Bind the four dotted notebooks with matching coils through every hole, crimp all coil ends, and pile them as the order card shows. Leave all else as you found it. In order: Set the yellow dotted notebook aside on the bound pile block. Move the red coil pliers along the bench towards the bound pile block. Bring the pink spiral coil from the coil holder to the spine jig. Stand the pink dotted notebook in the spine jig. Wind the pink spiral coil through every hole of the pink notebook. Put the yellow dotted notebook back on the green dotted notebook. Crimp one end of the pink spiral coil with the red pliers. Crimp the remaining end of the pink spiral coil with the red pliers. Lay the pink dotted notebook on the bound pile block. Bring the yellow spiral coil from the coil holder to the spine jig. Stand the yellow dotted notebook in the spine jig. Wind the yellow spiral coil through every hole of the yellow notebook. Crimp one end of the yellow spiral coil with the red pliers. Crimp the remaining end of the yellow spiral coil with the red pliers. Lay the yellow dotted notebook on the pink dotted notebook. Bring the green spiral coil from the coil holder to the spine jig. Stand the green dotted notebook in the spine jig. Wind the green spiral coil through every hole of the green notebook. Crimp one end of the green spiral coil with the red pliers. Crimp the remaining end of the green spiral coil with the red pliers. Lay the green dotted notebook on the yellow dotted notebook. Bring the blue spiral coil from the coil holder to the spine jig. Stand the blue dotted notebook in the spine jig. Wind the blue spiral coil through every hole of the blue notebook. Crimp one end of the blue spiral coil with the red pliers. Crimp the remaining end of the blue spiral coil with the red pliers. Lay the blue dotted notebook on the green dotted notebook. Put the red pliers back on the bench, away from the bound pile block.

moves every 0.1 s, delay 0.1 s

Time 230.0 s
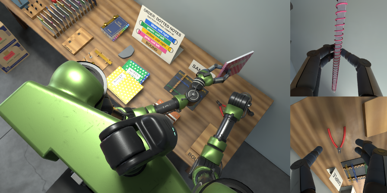C570 R616807346500600500418500443083t500449646i512550647m488550647e557753261 L600773384594500534466504594002t500510644i512490646m488491646e476756314

R499524500e501526501 L499524500e501526501
R499525500e501526501 L499524500e501526501
R499522500e501526501 L499521500e501526500
R499516499e501523501 L499515499e500523500
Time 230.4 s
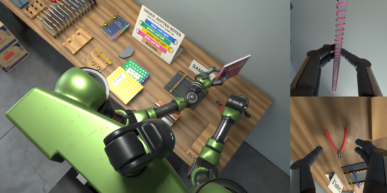C570 R616816346500600500418500443083t500449646i512550647m488550647e557762261 L600782385594500534466504594002t500510644i512491646m488491646e476765314

hold
hold
L499500499
hold
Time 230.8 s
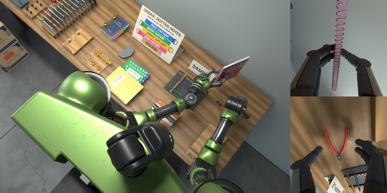C570 R616818346500600500418500443083t500449646i512550647m488550647e557766261 L600784384594500534466504594002t500510644i512491646m488491646e475769314

hold
hold
R503509499500499501500 L506507492
R506517498499498501500 L513516484
R507523498 L522527474500501500500
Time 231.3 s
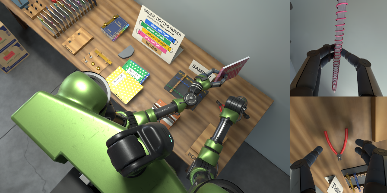C570 R616819346499600500418500442083t500449646i512550647m488550647e558765261 L601785383594500534466504594002t500510644i512491646m488491646e477768314

R505522498499499501500 L527532470
R502520499 L525531471500502500500
R500517499 L519525477
R499512499 L512521484
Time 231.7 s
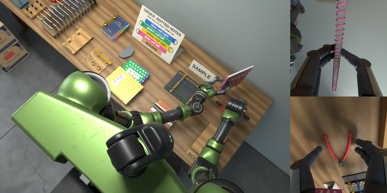C570 R618827345498600499419498441083t500449646i512550647m488550647e559765262 L609795375594500533467504594002t500510644i512491646m488491646e485766315

R499506499 L507517489
L503512494
hold
hold
